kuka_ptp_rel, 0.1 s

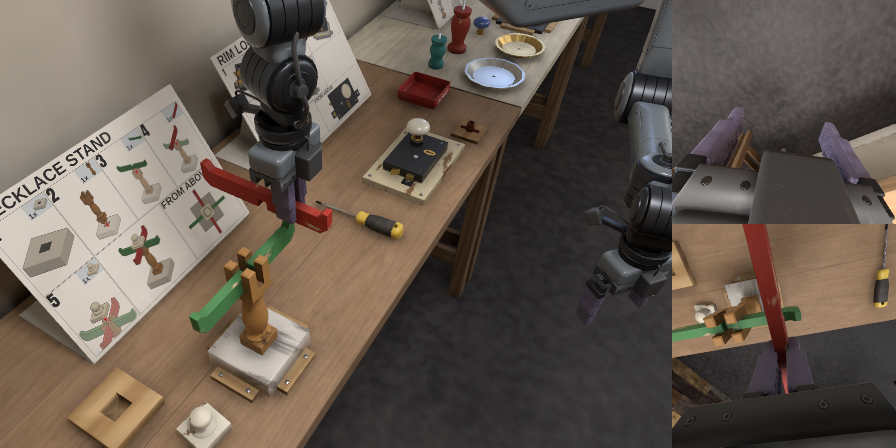R joints 44 119 -64 132 -64 5 69, 209 -518 1041, 0 0 -100, -64 77 1, 13. L joints 8 -6 -39 91 0 -100 39, 390 -37 834, 0 0 -100, 0 -100 0, 94. Torso joints 494. Base. Camera 776 -645 1580, -67 23 -70, 33 95 0

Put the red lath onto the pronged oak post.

R: PTP_REL {A1 -1.05, A2 -2.87, A3 2.26, A4 -4.33, A5 -1.86, A6 0.46, A7 -1.59}
R: GRIP(6.4)
